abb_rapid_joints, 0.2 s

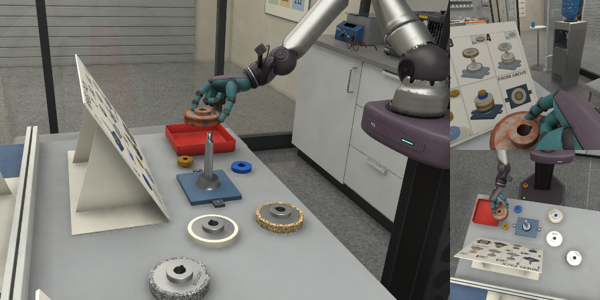R joints 90 51 58 121 -3 -22 1, 515 -242 138, 59 33 -74, 63 -76 16, 45, tips 14 6 125, 14 87 125, 6 45 63, -10 42 56, -22 42 51. Torso joints 719. Base. Camera 935 792 504, -38 -84 -39, -92 40 5
MoveAbsJ [89.6,51.2,57.5,121.2,-2.9,-22.5,1.2], vmax, fine, tool0;
g_MoveTo 44.7;
Set_thumb [14.4,6.1,124.6];
Set_index [14.5,87.0,125.4];
Set_middle [6.3,44.5,62.5];
Set_ring [-10.0,41.8,56.2];
Set_little [-21.8,41.8,51.2];
Set_torso [718.7];
Set_base [0.0,0.0,0.0];

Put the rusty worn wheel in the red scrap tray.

MoveAbsJ [94.0,58.6,55.3,116.3,-9.1,-20.6,0.0], vmax, fine, tool0;
g_MoveTo 29.7;
Set_thumb [17.1,35.7,120.7];
Set_index [17.7,56.3,121.4];
Set_middle [6.3,44.0,63.2];
Set_ring [-10.3,41.7,56.2];
Set_little [-21.3,41.2,51.5];
Set_base [0.1,0.0,0.0];
